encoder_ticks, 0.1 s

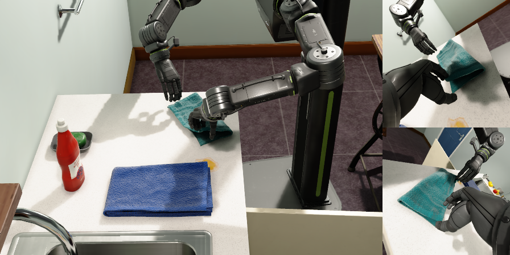R joints 82 -9 -91 56 114 -59 -54, 474 210 967, -1 3 -100, -32 95 3, 40, tips 13 13 104, 18 66 105, 3 66 105, -10 66 102, -24 68 92. L joints 65 91 -78 96 129 -65 -79, 401 425 967, 1 -3 -100, -33 94 -3, 43, tips 13 -13 105, 17 -69 105, 3 -69 104, -11 -66 102, -23 -67 92. Torso joints 750. Camera 606 1724 1990, -10 -79 -61, -99 15 -4
2979,1951,1014,2684,3339,1373,1437,40,13,13,104,18,66,105,3,66,105,-10,66,102,-24,68,92,2787,3088,1163,3139,3511,1304,1146,43,13,-13,105,17,-69,105,3,-69,104,-11,-66,102,-23,-67,92,750

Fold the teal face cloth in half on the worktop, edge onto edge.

2982,1960,1025,2690,3345,1368,1435,40,13,13,104,18,66,105,4,66,106,-11,66,102,-24,67,92,2792,3093,1170,3133,3524,1291,1139,41,13,-13,104,17,-67,106,3,-67,105,-10,-66,102,-23,-67,92,749
